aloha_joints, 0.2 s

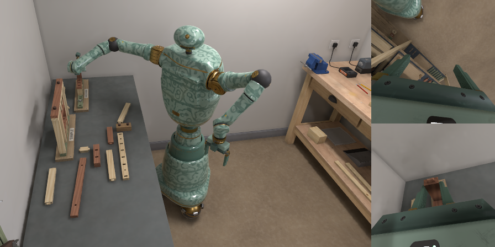R joints 110 74 -123 73 99 -133 -7, 347 -729 1019, -50 -71 -49, -82 58 -1, 31. L joints -11 127 -21 129 108 -42 45, 310 422 927, 0 0 -100, 1 100 0, 110. Torso joints 324. Base. Camera 1360 1012 2021, -64 -49 -60, -65 76 7
[-0.192, 2.214, -0.374, 2.258, 1.888, -0.737, 0.791, 1.00, 1.912, 1.286, -2.143, 1.267, 1.722, -2.326, -0.128, 0.28, 0.324, 0.000, 0.000, 0.000]

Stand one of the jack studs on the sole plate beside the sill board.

[-0.191, 2.215, -0.375, 2.259, 1.887, -0.737, 0.791, 1.00, 1.903, 1.282, -2.143, 1.273, 1.718, -2.316, -0.126, 0.19, 0.324, 0.000, 0.000, -0.001]
